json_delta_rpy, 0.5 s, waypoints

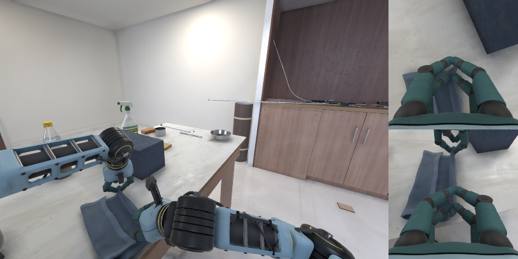R 481 34 851, 69 44 -57, 54 -84 0, 0, tips 19 -1 130, 19 8 131, -19 7 131, -19 -10 130. L 653 137 846, 46 18 -87, 36 -93 -1, 0, tips 19 2 132, 19 -7 133, -19 -13 130, -19 4 131. Camera 145 -21 1190, 93 -21 -29, -22 -98 0

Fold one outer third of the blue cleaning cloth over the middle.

{"right": {"position": {"x": -32.0, "y": 49.5, "z": 19.6}, "rotation": {"roll": -0.1, "pitch": 0.1, "yaw": 1.0}, "thumb": {"thumb_x": 0.0, "thumb_y": 22.0, "thumb_z": -15.0}, "index": {"index_x": 0.0, "index_y": -34.9, "index_z": -24.7}, "middle": {"middle_x": 0.0, "middle_y": -35.0, "middle_z": -26.0}, "ring": {"ring_x": 0.0, "ring_y": 35.6, "ring_z": -24.1}}, "left": {"position": {"x": -29.6, "y": 49.9, "z": 19.3}, "rotation": {"roll": -0.2, "pitch": 0.1, "yaw": 1.8}, "thumb": {"thumb_x": 0.0, "thumb_y": -26.1, "thumb_z": -17.4}, "index": {"index_x": 0.0, "index_y": 40.9, "index_z": -31.0}, "middle": {"middle_x": 0.0, "middle_y": 33.8, "middle_z": -21.7}, "ring": {"ring_x": 0.0, "ring_y": -33.7, "ring_z": -25.8}}}
